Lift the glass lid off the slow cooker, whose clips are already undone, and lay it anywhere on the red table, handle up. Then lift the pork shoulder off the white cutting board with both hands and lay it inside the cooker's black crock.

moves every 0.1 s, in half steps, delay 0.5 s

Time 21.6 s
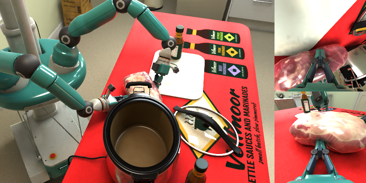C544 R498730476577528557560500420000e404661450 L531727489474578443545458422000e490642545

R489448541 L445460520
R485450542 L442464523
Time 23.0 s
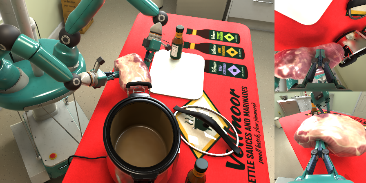C544 R486703488575532558560501420000e390635458 L519700499474578444545458421000e472624553

R517470511 L475484491
R517460511e508486507 L475474491e500482498
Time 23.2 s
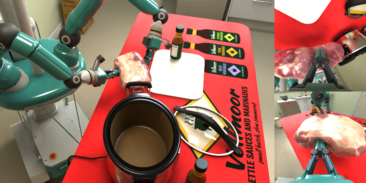C544 R486701488575532558560501420000e389634459 L519699500474578444545458421000e472624554

R515446511e510470506 L475460491e502466498
R515434511e510460506 L475448491e500456498
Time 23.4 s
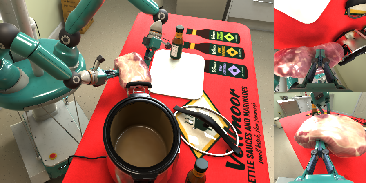C544 R486701488575532558561501420000e389634459 L519699500474578444545458421000e472624554

R517428511e506458509 L476442493e498456498
R517426511e504458509 L476440493e496456499
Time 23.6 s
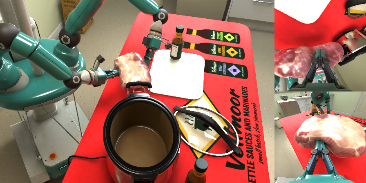C544 R486701488575532558561501420000e389634459 L519699500473578444545458421000e472624554

R517432511e506460507 L474444492e498458498
R515438511e508462507 L474448492e498458498
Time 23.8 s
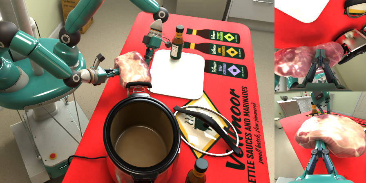C544 R486699488575532558560501420000e389632459 L519696499473578444545458421000e471623554

R515438511e510464506 L475450491e500458498
R517438511e510462506 L475452491e500458498
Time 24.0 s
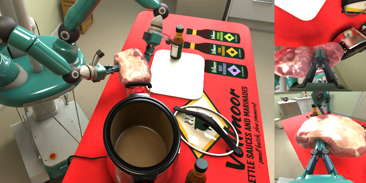C544 R486693488575532558560501420000e389628459 L519691499473578444545458421000e472618554

R517438511e510462506 L475450491e500458498
R514436509e508462507 L474448492e498458498
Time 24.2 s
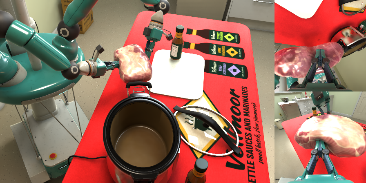C544 R486688488575532558560501420000e388622459 L519685500473578444545458421000e471613554

R514436509e508462507 L474450492e498458498
R515438511e510462506 L474450492e500458498
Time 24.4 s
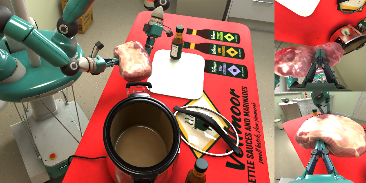C544 R486683488575532558560501420000e388618459 L519681500473578444545458421000e471608554

R517438511e510462506 L475450491e500458498
R517438511e510464506 L476450493e500458498
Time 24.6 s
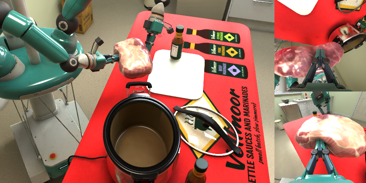C544 R486679488575532558560501420000e388613459 L519676499474578444545458421000e471604554

R515440511e510464506 L474454494e500460498
R515448511e513468505 L474460492e502462498
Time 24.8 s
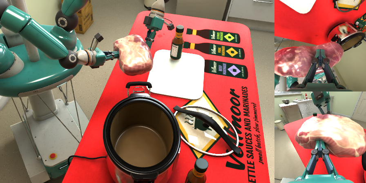C544 R486674488575532558560501420000e388609459 L519671499473578444545458421000e471599554

R515462511e513480505 L475472491e503474497
L475486491
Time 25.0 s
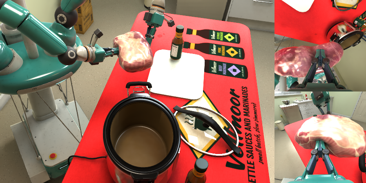C544 R486669488575532558560501420000e388604459 L519667499473578444545458421000e471595554

hold
hold
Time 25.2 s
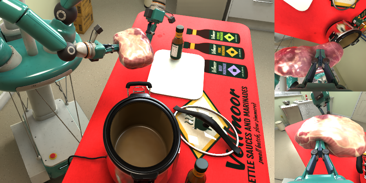C544 R486665488575532558560501420000e388600459 L519662500473578444545458421000e471590554

hold
hold
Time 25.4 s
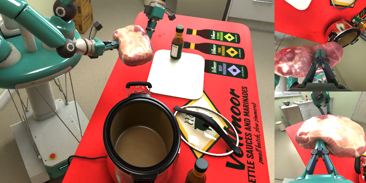C544 R486662488575532558561501420000e388595459 L519659500474578444545458421000e471586554

R516472500 L476486483
R520470487 L478484468
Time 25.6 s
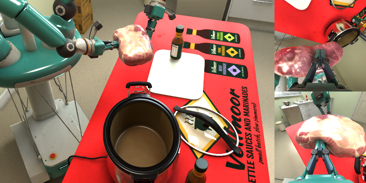C544 R486662488575532558561501420000e389594459 L519659499473578444545458421000e472584553

R521466467501502494500 L480482447
R521464448501504494500 L482480428497504505500
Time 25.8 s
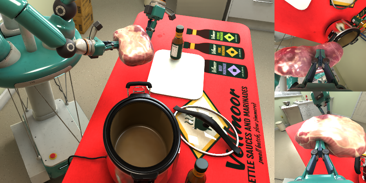C544 R486662488575532558561501420000e389595459 L519659499473578444545458421000e472585553

R524466435501510496500 L483482416495504503500
R523470429500516498500 L483486407494504501500
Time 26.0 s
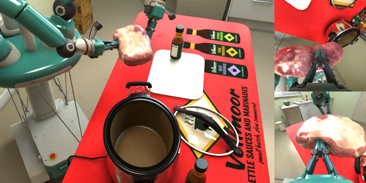C544 R486662488575532558561501420000e389595459 L519659499473578444545458421000e472585554

R523474429498518500500 L483488405494504499500
R525476429496520501500 L483486405491502498500
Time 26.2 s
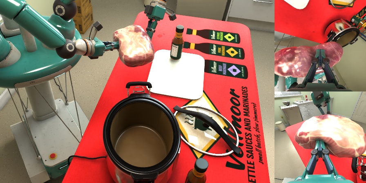C544 R487661485575532558560501420000e388595458 L520658496473578444545458421000e472585553

R526478431496520501500 L483486407491502498500
R524480431496520501500 L483488407493504497500
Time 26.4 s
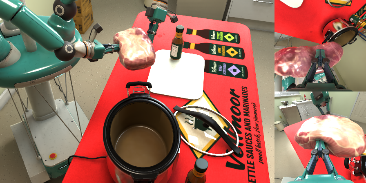C544 R488660477576532556559501419000e387595455 L521657489474578444544458421000e473586550

R524480431497520503500 L483488405493506495500
R524480431497520503500 L483488405492506493500
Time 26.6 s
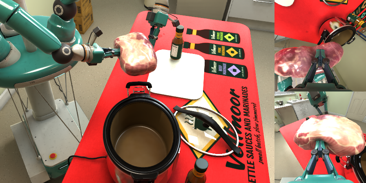C544 R488659468579535550553502415000e386596453 L522658479475579443542456421000e475587546

R524480431496520501500 L481488406492506493500
R524480433497520503500 L481488406490506494500
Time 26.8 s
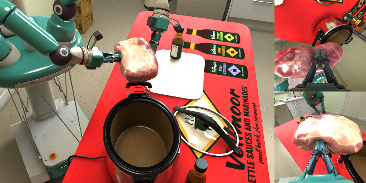C544 R490659459582538543546501411000e384596451 L523657470478578442541453422000e477588542

R524480433497520503500 L483488405492508492500
R526480433497520503500 L483488407492508492500
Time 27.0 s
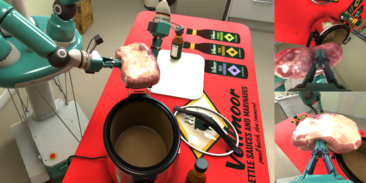C544 R490659450583541536540501408000e383597449 L524658461481579441539451422000e479590537

R524484431497522503500 L481488406492508492500
R524484431495522503500 L479488406492508490500
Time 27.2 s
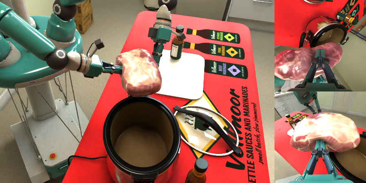C544 R491659444584544531534501406000e383597448 L525658454483579441536449422000e480593532

R524482433495520503500 L479488406492510490500
R524482433497520503500 L481486408492510490500
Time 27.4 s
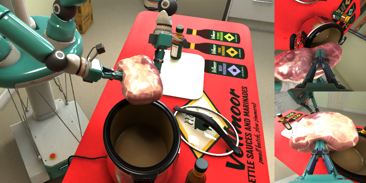C544 R492659433585548522525500403000e383599446 L526659442487578439531445423000e481596526

R524484435495520503500 L480488410491508488500
R524488441495522503500 L479492417493508485500
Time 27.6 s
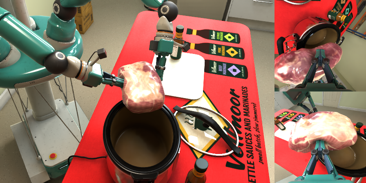C544 R493660424585551515517500402000e383601445 L528659433490578438527443423000e482599520

R521492456495522503500 L476496430492508483500
R520496471495520503500 L475496444492508483500
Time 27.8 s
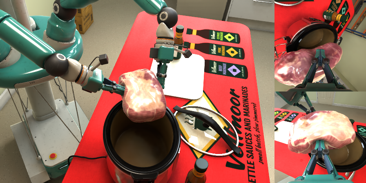C544 R494660415584554507509498400000e384603443 L528660423493578438522440423000e483604514

R520492487496514499500 L473492461493506489500
R518486498497508497500 L472486474493504495500
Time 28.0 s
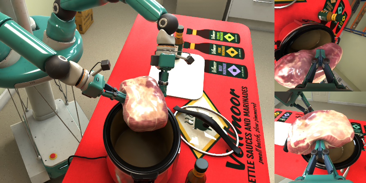C544 R495661407582557500502497400000e386606442 L530661414496577437516438423000e483610506

R515480505497504495500 L472480484494504499500
R516476509
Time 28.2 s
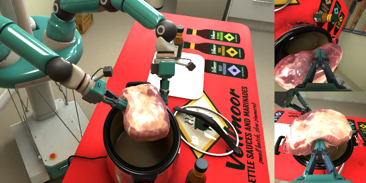C544 R496662400579560493494496400000e388610441 L530663406501577436510436423000e482616499

hold
L470478494
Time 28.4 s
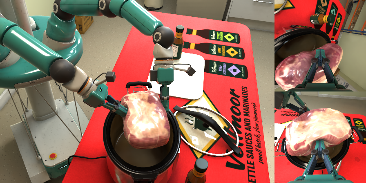C544 R496665396576563487488494401000e391612441 L531665401505576435504435424000e481620495

hold
hold
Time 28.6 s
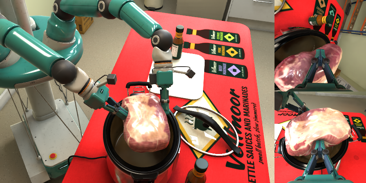C544 R497666395575564485485494401000e392614441 L531666400507575435503434425000e480621494

L470478492
R515482511499500494500 L470486492497504505500
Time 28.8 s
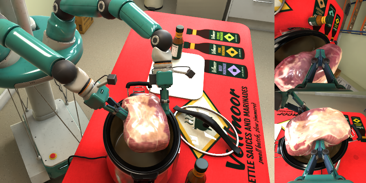C544 R497666395575564484485494401000e392614441 L531666400508575434502434425000e480621494

R515494511497500497500 L470498492498504502500
R515512513496500499500 L468514495500506500500
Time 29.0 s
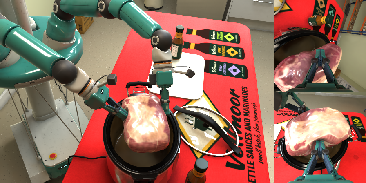C544 R497666395575564484485494401000e392614441 L531666400508575434502434425000e480621494

R515526513496500501500 L468526495502506500500
R515532513497500503500 L468532493502504500500
R515530511497502503500 L468534493502504500500
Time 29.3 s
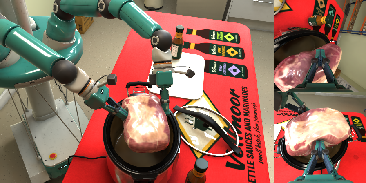C544 R497666395575564484485493401000e392614441 L531666400508575434502434425000e480621494

R515524511495502505500 L468532493502502502500
R515520511495502507500 L470528494503500503500
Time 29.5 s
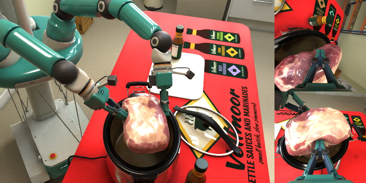C544 R496668395574565484485493401000e392614441 L531668400508575435502435424000e480621494

R517514511495502507500 L472524494503498505500
R518512506496502509500 L472524494504496507500
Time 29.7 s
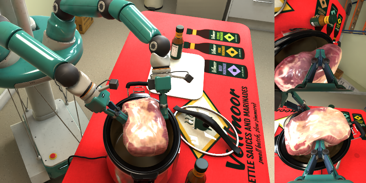C544 R496673395572567484485492401000e393616441 L531673400509576436500436423000e480622494

R517510504496502509500 L472522494504494507500
R518508506496502509500 L472520496504494507500
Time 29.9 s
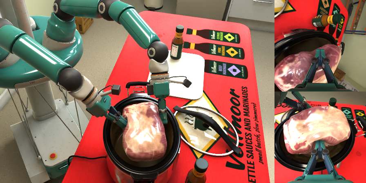C544 R496680396569571483484492402000e395619441 L530678399511577438498437422000e481623493

R518504508495502505500 L472516496502496508500
R518500506496502499500 L472512496499498506500
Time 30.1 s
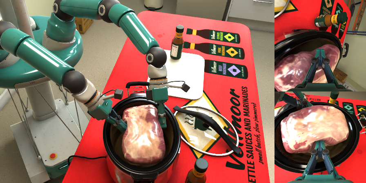C544 R496685396564575482484490402000e397622441 L530684399512579439499439421000e481625492

R518490506 L472502494
R518482506 L472494494
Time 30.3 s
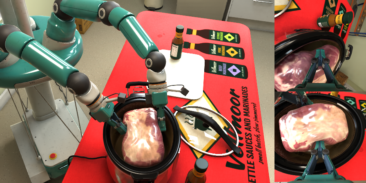C544 R496690396559579482484489402000e400626442 L530688399513580441502441419000e481628491

hold
L472484496
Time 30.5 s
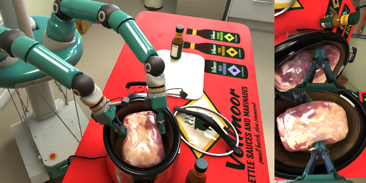C544 R496694396553583481485487402000e403632444 L530693399514582444505443418000e480630490

R518468506
hold
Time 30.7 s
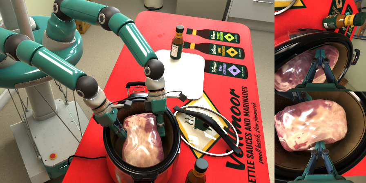C544 R496697396549585480484486402000e405636445 L530696399514582445507443418000e480632489

hold
hold
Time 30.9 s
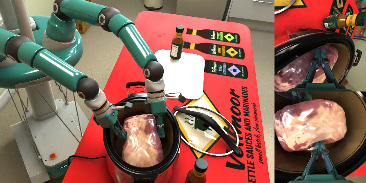C544 R496699396549585480484486402000e405638445 L530697399515582445507443418000e481632489

hold
R516468507 L476482495
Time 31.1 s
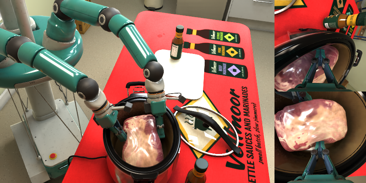C544 R496699396549585480484486402000e405638445 L530698399515582445507443418000e481632489

R515470505 L478482495499500506500
R515470505 L485482495499498506500
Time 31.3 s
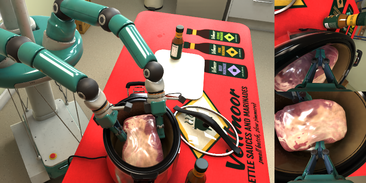C544 R496699396549585480484486402000e405638445 L530698399515582445507443418000e481632489

R513470505 L489482496497496507500
R510472506 L491484498497496507500
R507474505 L496482499497496507500
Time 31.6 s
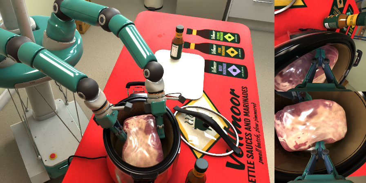C544 R496699396549585480484486402000e405638445 L530698399515582445507443418000e481632489

R504478501 L502482500497496505500
R496492499 L511494502499494504500
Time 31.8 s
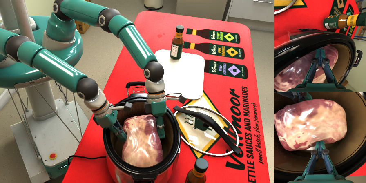C544 R495699396549585480484486402000e405637444 L530698399514582445508444418000e480633489

R496504499 L516502500501494504500
R496500499 L516500500501494504500
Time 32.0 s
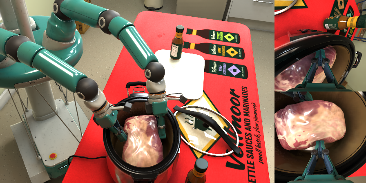C544 R496699397549585480484486402000e405636444 L531698399515583446510444418000e480635488

R494496501 L511496502e491562486
R495496503 L505494503498498500500e491554486
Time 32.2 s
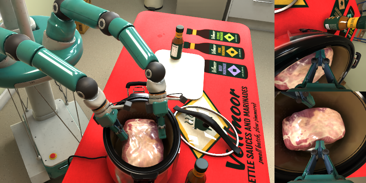C544 R496698397552583479484485402000e405635444 L531697399514582445512444418000e480636488

R494488501 L503486503500498500500e495518495
R494474501 L501474504e503472505
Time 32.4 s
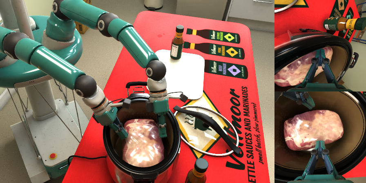C544 R496697397553582479484485402000e404634444 L532696399514582445515444419000e480639487

R491452504 L497450505e509434512
R488438509500498500510 L494436510500500500510
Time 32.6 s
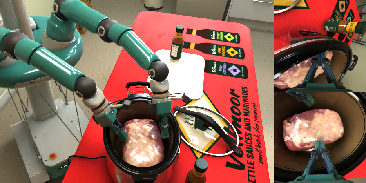C544 R496697397553582479484485402000e404633444 L534697399514583446517444419000e479645485

R486428509500500500507 L493426514500500500507
R479428509500500500524 L492426518500500500524
